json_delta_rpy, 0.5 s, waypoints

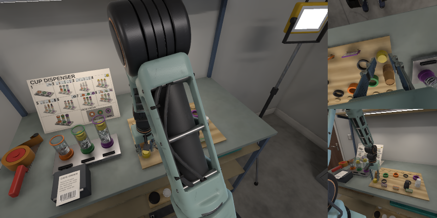R 448 23 53, 13 1 -99, -8 100 0, 46. Base. Camera -1 104 692, 71 -27 -65, -36 -93 0

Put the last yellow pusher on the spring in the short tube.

{"arm": {"rotation": {"roll": -0.2, "pitch": -0.5, "yaw": 0.0}, "grip": 0.15}, "base": {"forward": -0.1, "left": 0.0, "turn_left": 0.0}}
